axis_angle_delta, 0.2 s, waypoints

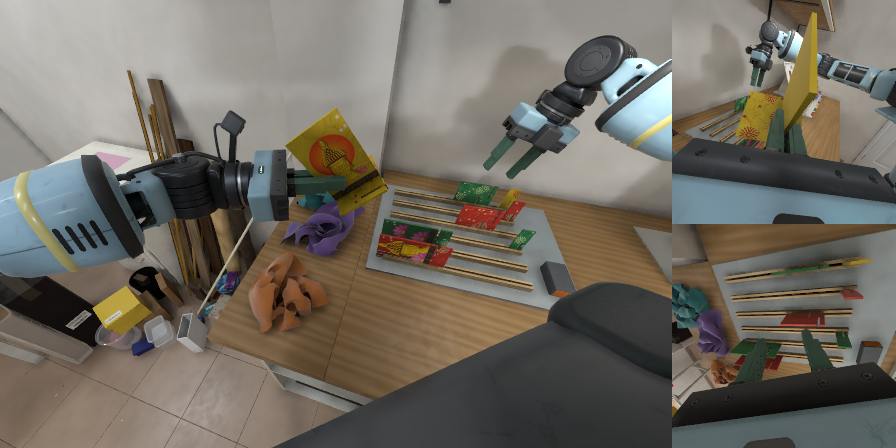R 502 -531 191, 12 27 -96, -47 -84 -29, 48. L 474 -133 279, -21 -98 -5, -98 21 1, 3. Base. Camera 189 -27 510, 64 -23 -73, -34 -94 0

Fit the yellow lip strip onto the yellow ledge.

right position: 0.5 -4.7 -1.8; rotation: -0.86 0.32 -0.39 7.6
left position: 0.0 0.0 0.0; rotation: -0.35 0.63 0.70 0.1; gripper: 0.0
base: 0.0 0.0 0.0
